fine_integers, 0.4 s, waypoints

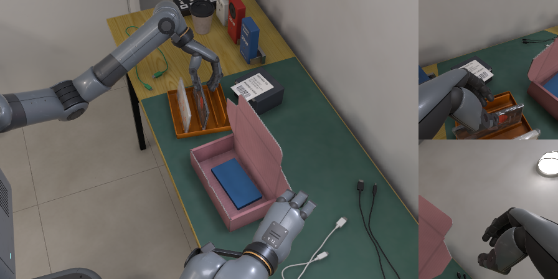R 688 -169 1025, 57 47 -67, 57 36 74, 22, tips 17 27 123, 25 66 125, 6 66 124, -14 66 121. L 659 341 878, -16 -49 -86, -99 8 14, 23, tips 17 -28 124, 25 -67 125, 6 -67 124, -14 -67 121. Base. Camera 402 -571 1861, 17 58 -79, 96 -28 0
68807,-16852,102547,12123,23180,10722,2243,1657,2716,12337,2525,6615,12471,560,6603,12421,-1429,6620,12119,65870,34121,87815,18327,-19029,3407,2293,1699,-2760,12370,2534,-6708,12458,560,-6698,12431,-1437,-6689,12065,0,0,0

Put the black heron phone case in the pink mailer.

68811,-16814,102536,12124,23181,10720,2230,1660,2695,12339,2485,6565,12478,560,6659,12427,-1474,6613,12123,65131,34048,84244,18328,-19019,3408,915,1699,-3494,12341,2505,-5898,12463,560,-5980,12436,-1406,-5952,12068,27,0,0
